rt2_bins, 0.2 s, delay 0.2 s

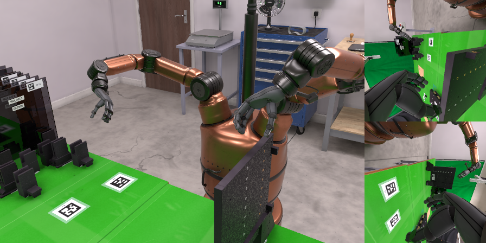R 438 -422 235, 67 0 -74, 1 100 1, 71, tips 13 -2 104, 18 81 105, 3 81 105, -11 81 102. L 549 264 396, 65 6 -76, 7 99 13, 53, tips 13 -6 105, 18 -72 105, 4 -72 105, -10 -73 102. Camera 1243 542 768, -74 -52 -42, -56 83 -4

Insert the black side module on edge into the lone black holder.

0 128 128 128 128 128 128 29 128 128 128 128 128 128 128 128 128 128 128 128 122 127 137 128 128 128 87 128 128 128 128 128 128 128 128 128 128 128 128
